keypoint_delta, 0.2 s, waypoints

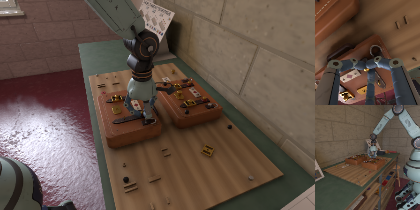R -38 427 475, 0 100 0, -65 0 -76, 10, tips 0 -13 131, 11 -2 130, -6 14 132. Base. Camera 503, 2 63 78, 100 -3 0

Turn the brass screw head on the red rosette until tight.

R498500501497500510503500490t500496500i503503500m495502500 B500500500
